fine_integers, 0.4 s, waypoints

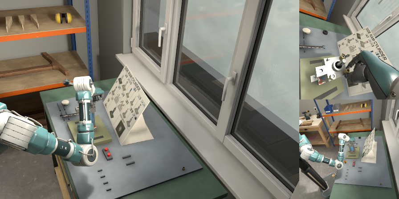R 565 -150 1005, 4 0 -100, 100 9 4, 0, tips 13 36 125, 17 59 126, 7 45 70, -10 41 62, -22 41 56. Base. Camera -525 -883 1920, 77 30 -56, 40 -92 6
56531,-14957,100456,21004,22941,509,50,1327,3643,12469,1735,5881,12594,690,4505,6983,-1017,4145,6153,-2199,4127,5557,0,0,0

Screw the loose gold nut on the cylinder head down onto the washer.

56521,-14946,100447,21009,22940,511,739,1549,3189,12384,1578,6411,12510,690,4498,6897,-1027,4140,6085,-2126,4134,5474,-5,-7,0
